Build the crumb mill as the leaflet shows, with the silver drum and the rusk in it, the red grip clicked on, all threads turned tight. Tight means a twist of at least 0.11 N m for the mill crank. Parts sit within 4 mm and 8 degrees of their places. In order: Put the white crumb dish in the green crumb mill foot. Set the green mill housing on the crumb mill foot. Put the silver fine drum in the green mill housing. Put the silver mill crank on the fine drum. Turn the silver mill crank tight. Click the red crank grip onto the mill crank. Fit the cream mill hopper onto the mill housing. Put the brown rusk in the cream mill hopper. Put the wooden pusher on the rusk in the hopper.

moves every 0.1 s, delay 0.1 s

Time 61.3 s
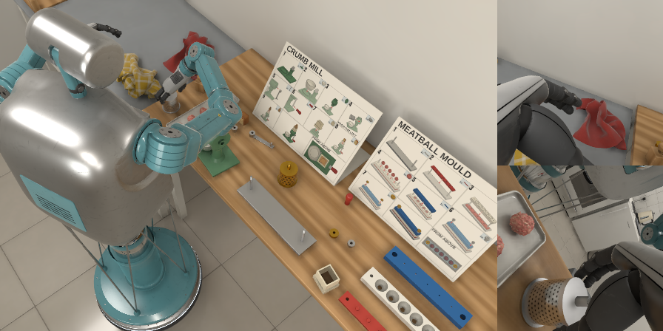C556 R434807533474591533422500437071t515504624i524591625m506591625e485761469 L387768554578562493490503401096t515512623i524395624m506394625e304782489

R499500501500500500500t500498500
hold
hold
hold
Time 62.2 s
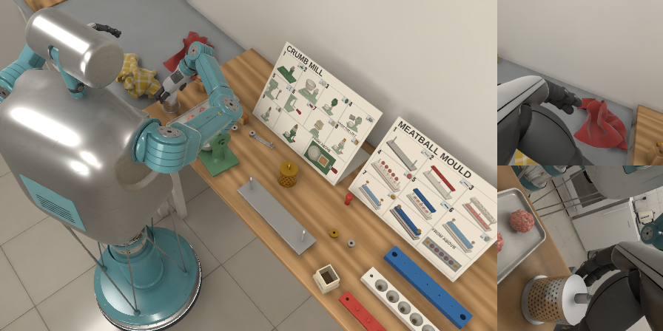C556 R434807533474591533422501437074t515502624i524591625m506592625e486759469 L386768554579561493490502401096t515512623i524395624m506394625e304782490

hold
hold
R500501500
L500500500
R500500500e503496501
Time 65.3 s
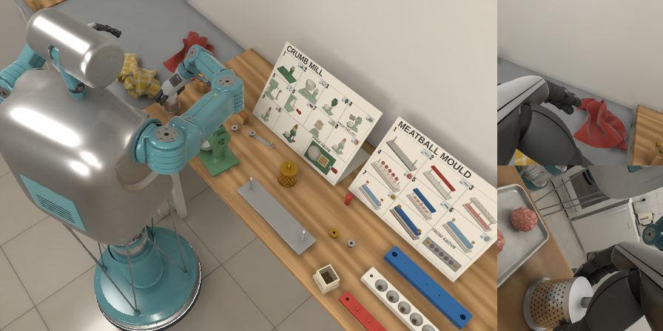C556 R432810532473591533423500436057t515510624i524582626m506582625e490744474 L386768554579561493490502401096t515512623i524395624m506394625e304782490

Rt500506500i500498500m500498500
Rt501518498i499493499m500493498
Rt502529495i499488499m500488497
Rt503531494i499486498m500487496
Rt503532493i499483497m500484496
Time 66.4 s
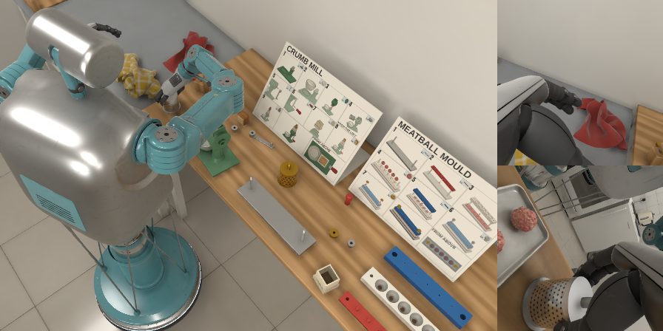C556 R432808532473591533423500436052t515513625i525580625m507580625e490743474 L386768554579561493490502401096t515512623i524395624m506394625e304782490

R500457500e510473500
R500449500e510470500
R500444500e509469499
R499443500e506469499
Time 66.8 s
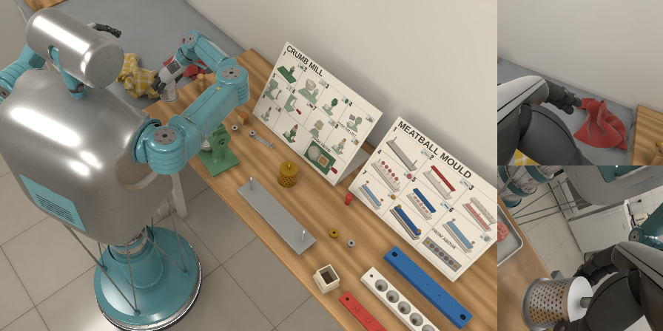C556 R432789533473591533423500436052t515513625i525580625m507580625e494731474 L386768554579561493490502401096t515512623i524395624m506394625e304782490

R500443500499501500500e503470500
R501444500498502501500e502472499
R502445500496505503500e503475497
R503449500494508506500e504481496
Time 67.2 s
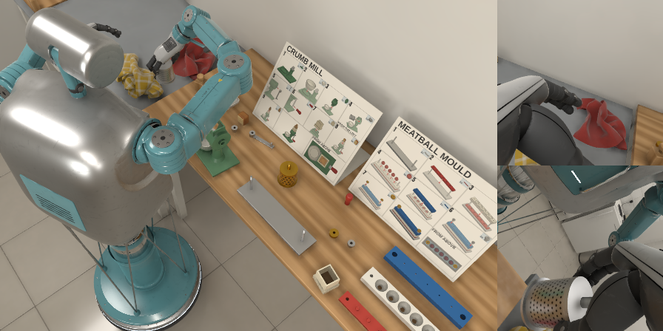C556 R433765532473591531421497439052t515513625i525580625m507580625e496719473 L386768554579561493490502401096t515512623i524395624m506394625e304782490

R505463500491511508500e505495497
R506477501490513509500e508506495
R507490501489514509500e509512495
R506495501489514509500e509516495
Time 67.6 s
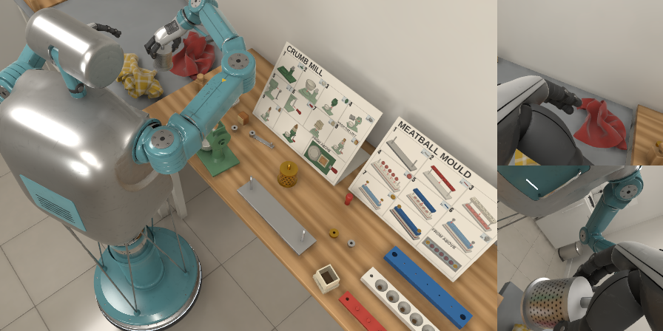C556 R435754532467591524413480456052t515513625i525580625m507580625e499720471 L386768554579561493490502401096t515512623i524395624m506394625e304782490

R506498500489514509500
R506499499489513509500
R507498500490513509500e511515491
R506498500490514509500e511517491
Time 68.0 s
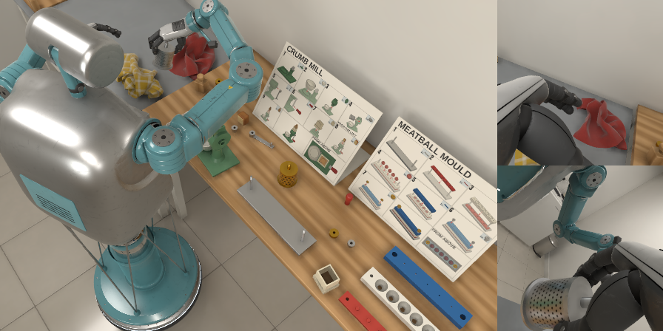C556 R437753532459590517410463478052t515513625i525580625m507580625e503726468 L386768554579561493490502401096t515512623i524395624m506394625e304782490

R506498500489514509500e511515489
R507498500489514509500e511513488
R507498500490514509500e511515488
R507498499490514509500
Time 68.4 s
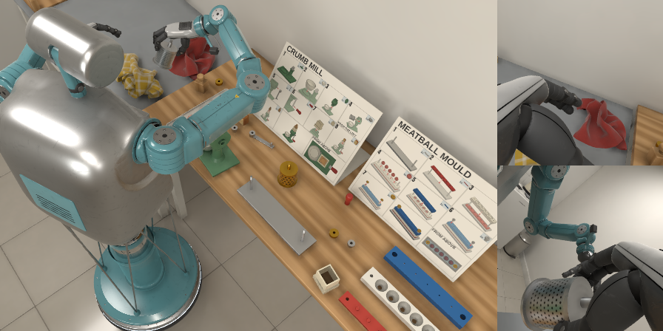C556 R439752532451586512413450503052t515513625i525580625m507580625e508732463 L386768554579561493490502401096t515512623i524395624m506394625e304782490

R506498499489513509500
R506498499489513509500 L501499500t500498501i500506501m500503500
R506499499489514509500e510512486 L504498499496499500500t500496501i500508501m500505500
R507498499489514509500e509513486 L509496498491499500500t500495501i500507500m500505500
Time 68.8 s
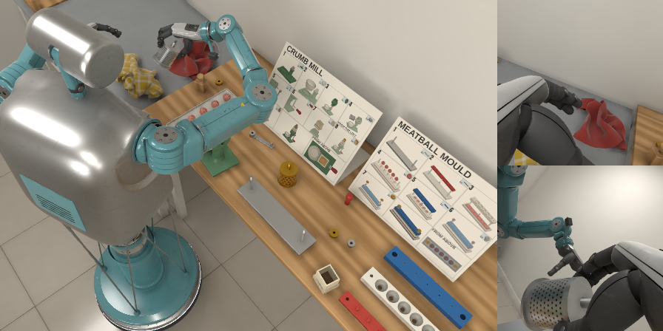C556 R442751532442581510423442528052t515513625i525580625m507580625e512736457 L387767554579561493490500400096t515511624i524401625m506397625e304782491

R507499500490514509500e509510485 L514494497486499499500t500494501i500503500m500505500
R506498500490514509500e510505484 L517493497483498499500t500495501m500505500
R506499499489514509500e510503485 L519492496482497500500
R506499498489513510500e510501484 L519491496481497500500t500498500
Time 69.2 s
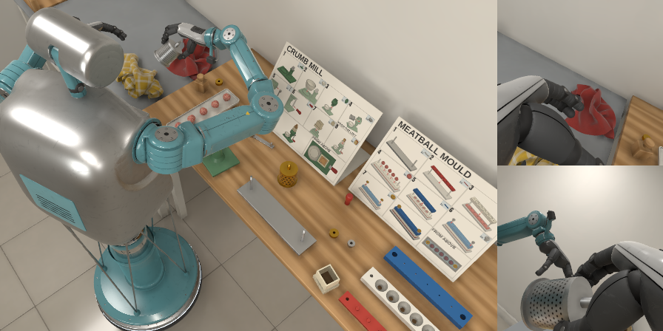C556 R444751531434575510439440551052t515513625i525580625m507580625e516739451 L393765552580557481493478403087t515505625i524403625m506403625e309779502

R507498499490513510500 L519491496481498500500
R507498499490514509500 L519492497481498499500
R506499499489514509500 L519492496481498499500t500503499i500501500m500501500
R506499498489514509500 L519492496481498499500t500498500i500503500m500503500
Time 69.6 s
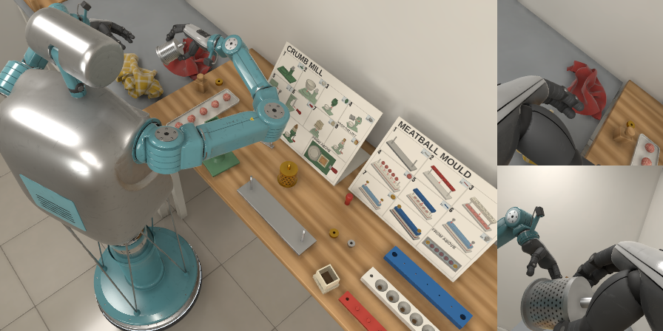C556 R446750531427567513459442571052t515513625i525580625m507580625e520739444 L402761550581550469496452412085t515504625i524404625m506403625e317775513

R506498498489514509500e508498485 L519492496481498500500t500499500i499500500m501500500
R506498498490513509500 L519492496481497500500i500499500
R506498499490513509500 L519492496482497500500m500499500
R506498499489514508500 L519492495482498499500e518492514
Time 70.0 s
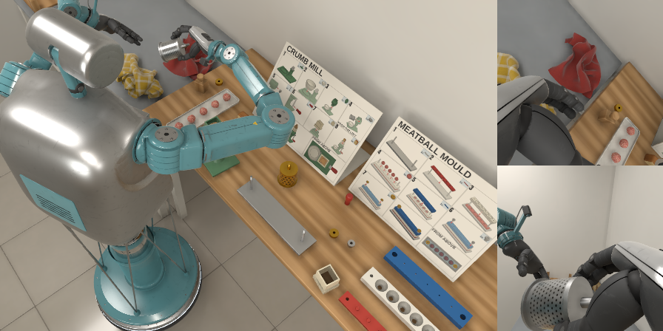C556 R449749531422560518481450585052t515513625i525580625m507580625e524736439 L410757548583539460498430428084t515503625i524404625m507404625e327773520

R506498499489514509500 L519492495481498499500e512488514
R505498498489514509500 L519492496481497499500e509486513
R505498498489513509500t504532493i497484498 L519492496481497499500e509488512
R506498498489513508500 L519493495481498499500e514492509
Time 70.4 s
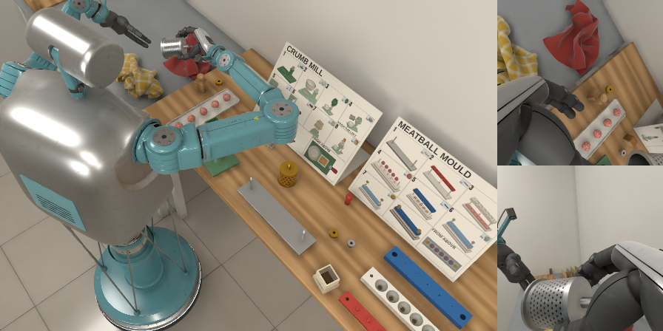C556 R451748530419553525505464593052t515513625i524580625m507580625e526724435 L418753546585526454499413450084t515503625i524404625m506404625e331768526

R506499498489514509500 L519493495481498499500
R506498499489514509500 L519492495482497499500
R506499499489514508500 L519493495482497500500
R505498499489513508500 L519493495482498500500
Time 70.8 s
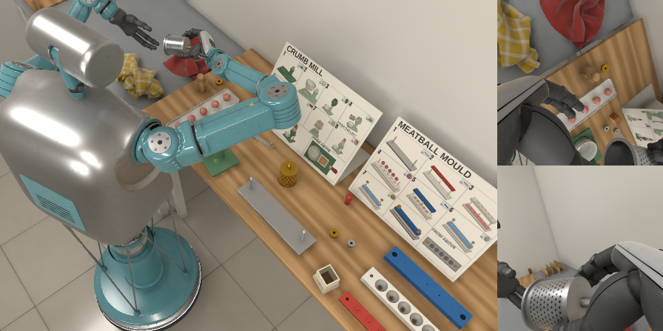C556 R453747530418547533527481594052t516513625i523580626m506579625e524707435 L426750544587513452500403475084t515503625i524404625m506404625e340767528

R505498498490513508500 L520493494482498499500
R504498498491512507500 L522494492485498499500
R503499499492510506500 L522496490491498499500
R502499499494507504500 L519498490496499500500
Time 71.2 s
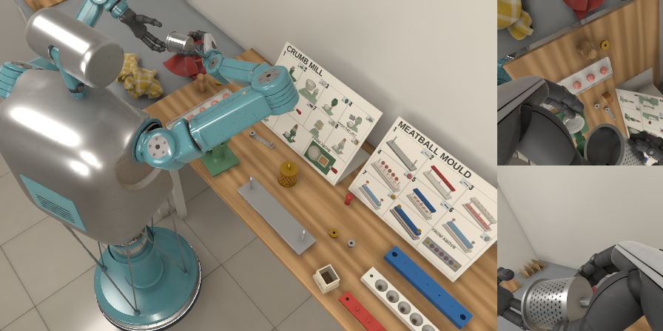C556 R455746530420543541544497590052t516513625i523580626m506579625e520696436 L435747541588501452499400495084t515503625i524404625m506404625e348767528

R501499499497503502500 L511500494
R501499500t502532492 L504500498
hold
R500500500500500500500 L500500500
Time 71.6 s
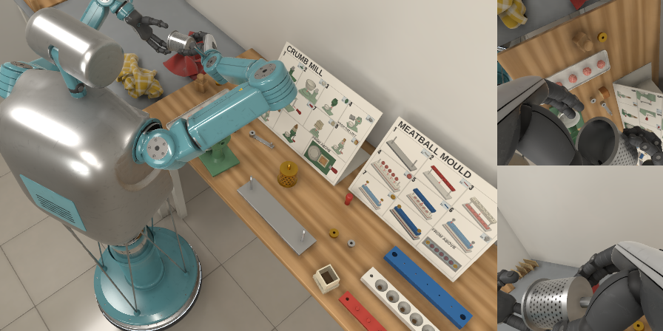C556 R455746530420542542547500588052t516513624i523580626m506580625e519695436 L438747539588501453500400497084t515503625i524404625m506404625e350767528

hold
L503500498500500499500
L509501495499500498500t500493501i500504501m500504500
Rt501531493i499483497 L514502493499500498500t500499500i500502500m500502500
L515502492499500498500t500496500i500502500m500502500
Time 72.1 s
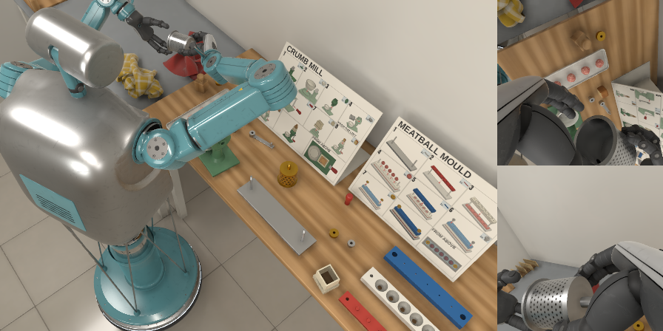C556 R455746530420542542547500588052t516513624i523580626m506580625e519695436 L440747538588499453498400497079t516500625i524406626m506406625e352768528

L512501494499500498500t500488500i500506500m500506500
L506500497t499500500i500501500m500502500
Li500499500m500499500
hold
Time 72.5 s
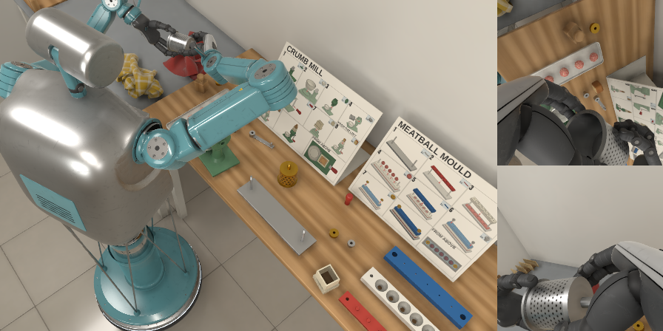C556 R455746530420542542547500588052t515513624i524580625m507580625e519695436 L444747536588497453496400498071t515495625i524409626m506409625e354769527

Lt500499499i500503500m500505500
Lt500498499m500505500
Lt500497500m500505500
Lt500495500i500503500m500505500
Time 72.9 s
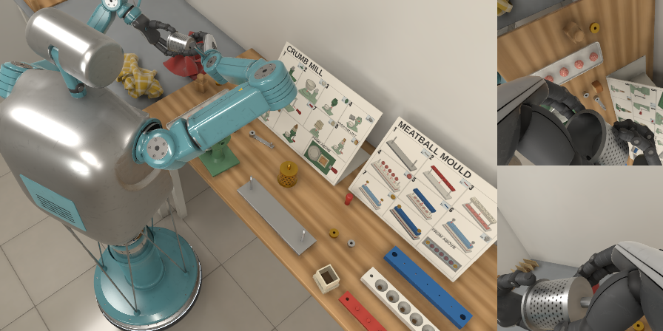C556 R455746530420542542547500588052t515513624i524580625m507580625e519695436 L444747536588497453496400498070t515496624i524411626m506412625e354769527

Li500503500m500505500
Lt500496500i500503500m500505500
Lt500496500i500503500m500505500
Lt500501500i500504500m500501500
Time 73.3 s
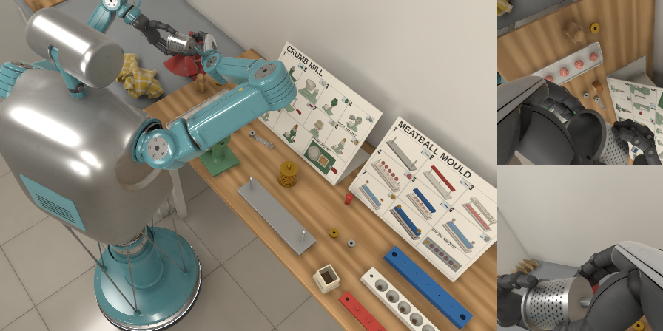C556 R455746530420542542547500588052t515513624i524580625m507580625e519695436 L444747536588497453496400498060t515492624i524415626m506418626e354769527

hold
Lt500501500i500504500
Li500504500
Lt500494500i500502500m500503500
Lt501482499i499506499m500508498
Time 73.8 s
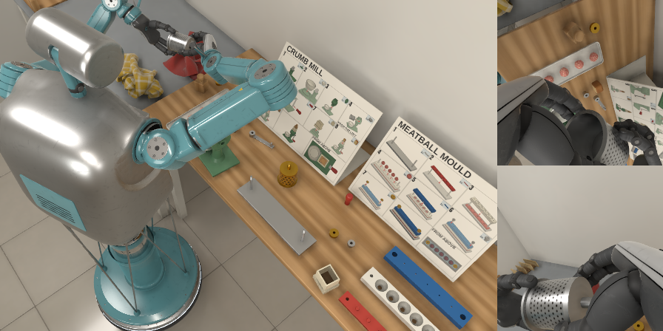C556 R455746530420542542547500588052t515513624i524580625m507580625e519695436 L444747536588497453496400498060t515493624i524418626m506418625e354769527

Lt502471496i499512498m500513497
Lt502470495i499514498m500514496
Lt502469494i499517498m500517496
hold
